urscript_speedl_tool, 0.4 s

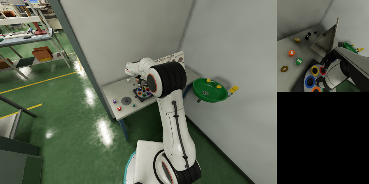R 59 644 651, 1 100 0, 86 -1 50, 48, tips 21 27 179, 32 109 181, 8 85 169, -14 57 94, -30 55 85. Base. Head 6 48. Camera 722, 0 75 66, 100 0 0

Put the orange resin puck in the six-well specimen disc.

speedl(in_tool([0.000, 0.000, 0.000, 0.00, 0.00, 0.00]), a=5)
rq_move(70)
set_thumb([0.000, -0.066, -0.011])
set_index([-0.019, 0.061, -0.012])
set_middle([0.004, -0.025, -0.108])
set_ring([0.000, 0.000, 0.000])
set_little([0.000, 0.000, 0.000])
set_base([0.000, 0.000, 0.000])
set_head([0.00, 0.00])
